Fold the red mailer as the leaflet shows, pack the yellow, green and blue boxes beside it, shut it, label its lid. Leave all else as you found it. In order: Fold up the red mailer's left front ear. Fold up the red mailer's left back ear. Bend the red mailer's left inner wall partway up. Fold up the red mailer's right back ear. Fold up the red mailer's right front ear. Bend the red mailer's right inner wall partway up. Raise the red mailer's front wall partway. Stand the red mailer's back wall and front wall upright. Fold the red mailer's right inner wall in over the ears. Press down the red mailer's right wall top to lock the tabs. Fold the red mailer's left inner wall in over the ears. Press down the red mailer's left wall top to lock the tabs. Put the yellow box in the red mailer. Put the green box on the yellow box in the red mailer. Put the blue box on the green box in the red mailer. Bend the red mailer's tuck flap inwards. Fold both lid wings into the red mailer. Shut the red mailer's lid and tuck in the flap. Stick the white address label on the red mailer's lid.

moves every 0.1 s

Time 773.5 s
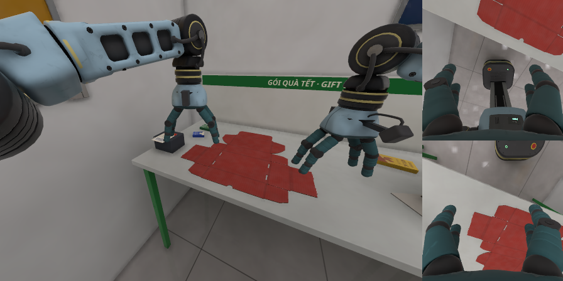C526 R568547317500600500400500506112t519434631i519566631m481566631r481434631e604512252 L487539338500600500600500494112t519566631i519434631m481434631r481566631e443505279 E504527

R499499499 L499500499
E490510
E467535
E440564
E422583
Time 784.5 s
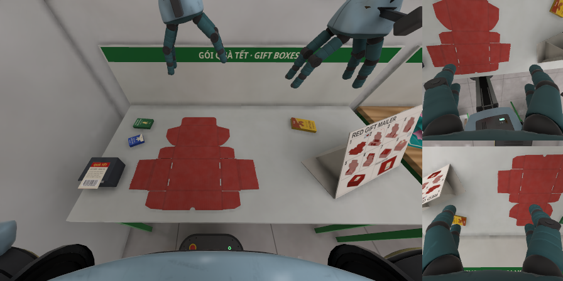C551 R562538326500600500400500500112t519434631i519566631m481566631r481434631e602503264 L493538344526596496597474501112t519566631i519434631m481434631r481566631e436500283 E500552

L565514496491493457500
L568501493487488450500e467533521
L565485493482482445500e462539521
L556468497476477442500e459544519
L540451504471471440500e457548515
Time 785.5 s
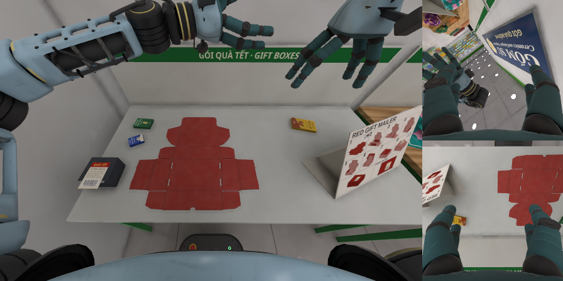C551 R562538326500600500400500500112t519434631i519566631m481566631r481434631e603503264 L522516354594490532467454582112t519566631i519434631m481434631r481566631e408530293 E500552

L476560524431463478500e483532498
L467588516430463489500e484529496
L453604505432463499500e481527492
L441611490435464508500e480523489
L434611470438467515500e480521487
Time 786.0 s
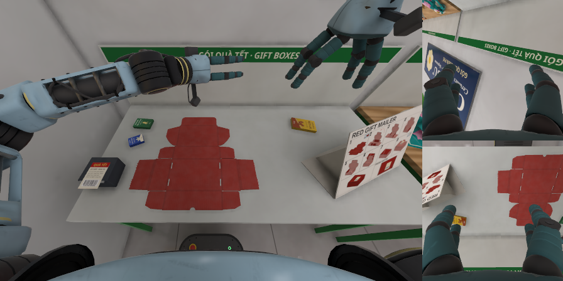C551 R562538326500600500400500500112t519434631i519566631m481566631r481434631e602503264 L504553359564533570423533555112t519566631i519434631m481434631r481566631e400543291 E500552

L433604449441473520500e483520487
L435593432445478524500e484517486
L437578422449484526500e487515488
L441562418454489527500e488512489
L445546420459493525500e491511490
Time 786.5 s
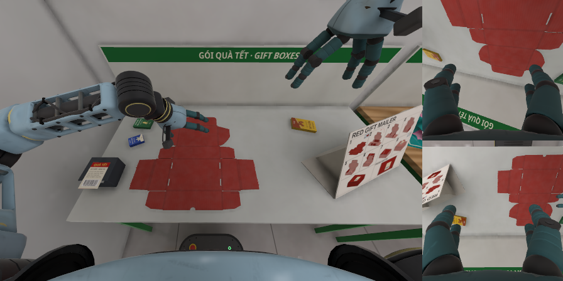C551 R562538326500600500400500500112t519434631i519566631m481566631r481434631e603503264 L477589330527589536404526506112t519566631i519434631m481434631r481566631e392550284 E500552

L451532426465496523500e492510491
L457520437471499520500e495507493
L465512449477500517500e496505495
L474506463484501513500e498504497
L484503476490501509500
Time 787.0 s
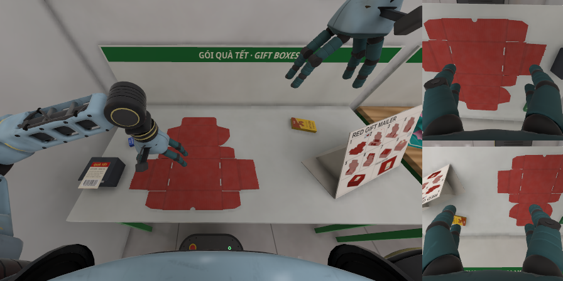C551 R562538326500600500400500500112t519434631i519566631m481566631r481434631e603503264 L462596307503600504400503499112t519566631i519434631m481434631r481566631e389553280 E500552

L492501488494500505500
L497500495
hold
hold
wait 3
L500499498
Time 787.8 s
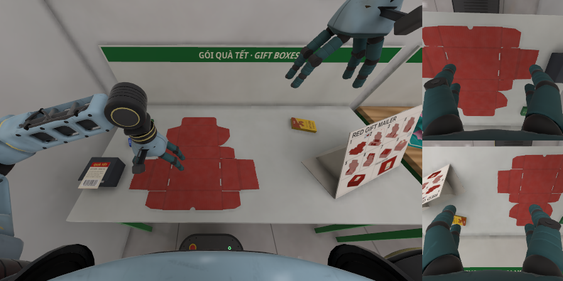C551 R562538326500600500400500500112t519434631i519566631m481566631r481434631e602503264 L460597305500600500400500499112t519566631i519434631m481434631r481566631e389553281 E500552

hold
hold
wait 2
R497502499500498502500
R490506500499494506500
R479513501499489512500e503506505
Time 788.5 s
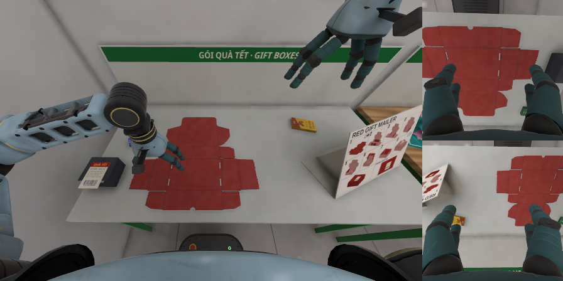C551 R561538326498600499400498497112t519434631i519566631m481566631r481434631e603504265 L460596305500600500400500499112t519566631i519434631m481434631r481566631e389553281 E500552

R467520502499484520500e505509507
R454524501500479528500e508514509
R442525500501476536500e511519511
R433522499503476543500e513524513
R428515500506479550500e514528513
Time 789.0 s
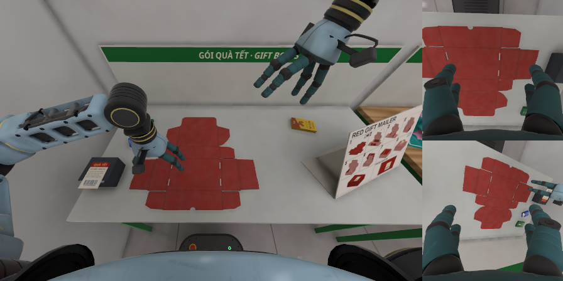C551 R544547327466594494410466473112t519434631i519566631m481566631r481434631e606510269 L460597305500600500400500499112t519566631i519434631m481434631r481566631e389553280 E500552

R428505503510485556500e516533511
R434496511513494559500e518537509
R446490522515507559500e519541507
R465492536515521554500e520543503
R487503549513534544500e520543498
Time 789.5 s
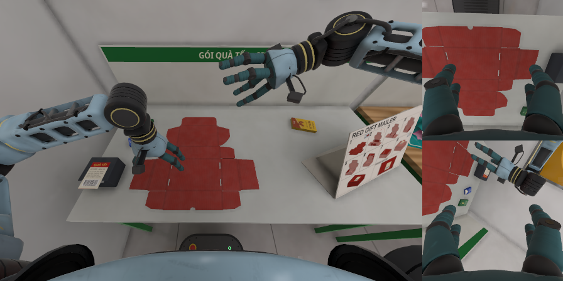C551 R513546333407536501468418452112t519434631i519566631m481566631r481434631e612524272 L460597305500600500400500499112t519566631i519434631m481434631r481566631e389553280 E500552

R509523558508545530500e518543496
R526547558500551513500e516541494
R536569548491552497500e512536494
R538583530483546483500e507529497
R533587509477537473500e503525502
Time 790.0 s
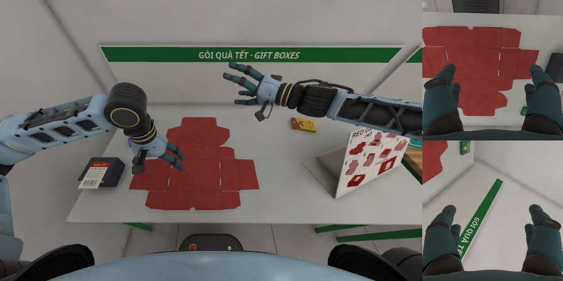C551 R521563356423519561459413475112t519434631i519566631m481566631r481434631e618539271 L460596305500600500400500499112t519566631i519434631m481434631r481566631e389553280 E500552

R523582487472525467500e497518509
R513571467469515465500e493512514
R505557452468506464500e489508519
R501543441468498465500e487508521
R501530434468492467500e485507522
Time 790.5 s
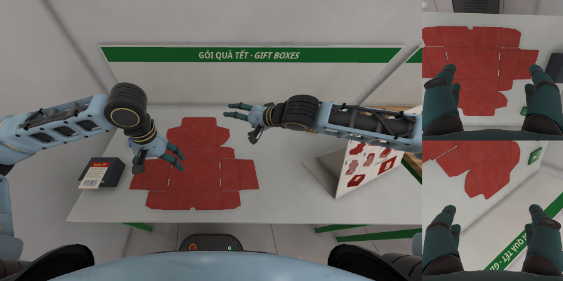C551 R528593345460572556421442519112t519434631i519566631m481566631r481434631e616545275 L460597305500600500400500499112t519566631i519434631m481434631r481566631e389553280 E500552

R503520431469487469500e484509522
R505511431471484472500e485509520
R508504436474482475500e486510518
R510498443477481479500e487508515
R511495451481482482500e490506512
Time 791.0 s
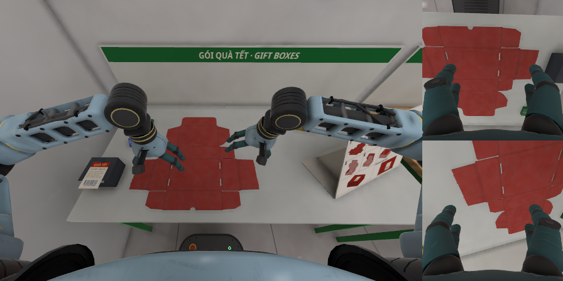C551 R531599318486598517402484514112t519434631i519566631m481566631r481434631e611549282 L460597305500600500400500499112t519566631i519434631m481434631r481566631e389553280 E500552

R511494461484485486500e490504510
R509494471488489489500e493503508
R506495482492493493500e494502506
R503497490496496496500e496502504
hold
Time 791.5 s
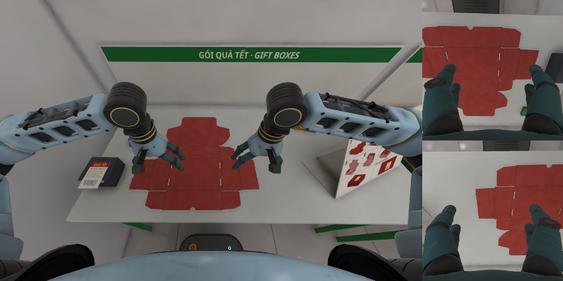C551 R535596306499600501400499500112t519434631i519566631m481566631r481434631e609550285 L460596305500600500400500499112t519566631i519434631m481434631r481566631e389553280 E500552

hold
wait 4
R500499498
hold
hold
hold
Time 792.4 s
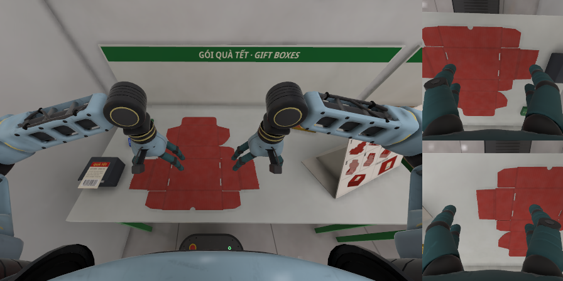C551 R535596306500600500400500499112t519434631i519566631m481566631r481434631e608550285 L460596305500600500400500499112t519566631i519434631m481434631r481566631e389553281 E500552

L488511495500500502500
L474523492500500504500
R500500498 L458537488500500506500
L448545485501501508500
L441552483501501509500
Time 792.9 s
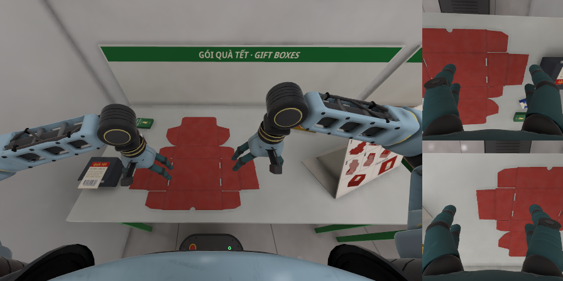C551 R535596306500600500400500499112t519434631i519566631m481566631r481434631e608550285 L449607302495600500400495499112t519566631i519434631m481434631r481566631e382556271 E500552

L439554482500501510500
L438555482500500510500
L439554482500500511500
L444551483500500510500
L452545486500500509500
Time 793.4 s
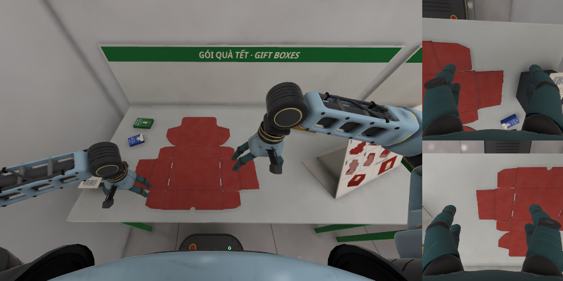C551 R535596306500600500400500499112t519434631i519566631m481566631r481434631e609550285 L421631295480598500402480500112t519566631i519434631m481434631r481566631e375556251 E500552

L466538491
L479533496501500504500
L491528500
L497523501
L500515501
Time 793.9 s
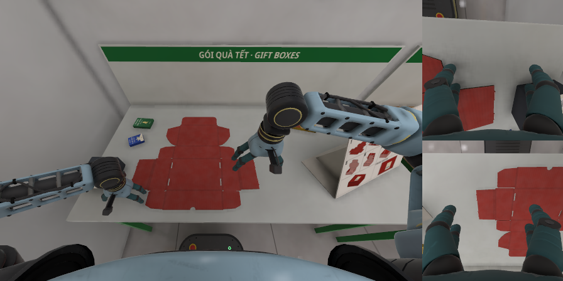C551 R535596306500600500400500499112t519434631i519566631m481566631r481434631e609550285 L414644294476597500403476500112t519566631i519434631m481434631r481566631e375558249 E500552

hold
hold
L500502499500500500500
hold
hold
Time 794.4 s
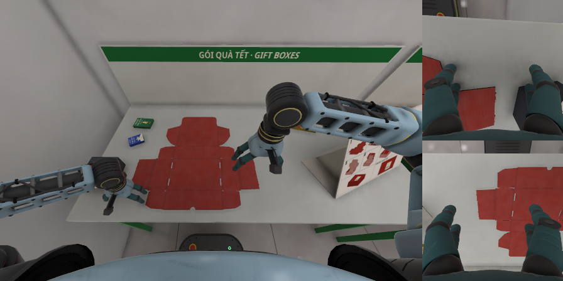C551 R535596306500600500400500499112t519434631i519566631m481566631r481434631e608550285 L414645294477597500403477500112t519566631i519434631m481434631r481566631e375558249 E500552

Li500499500
L501500499
L502500499
L504499500
L506499502
L511499505i500498499e504504514
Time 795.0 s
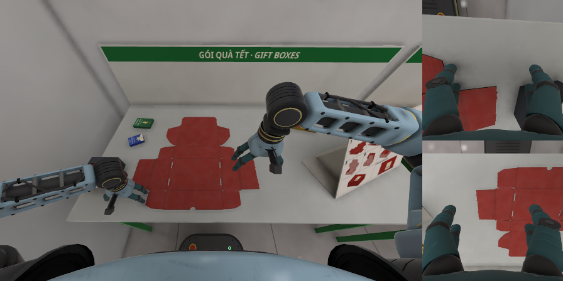C551 R535596306500600500400500499112t519434631i519566631m481566631r481434631e609550285 L415645294477597500403477500112t519566631i519435632m481434631r481566631e375559250 E500552

L516500510
L520500513
L522500515
L522499516
L523499516
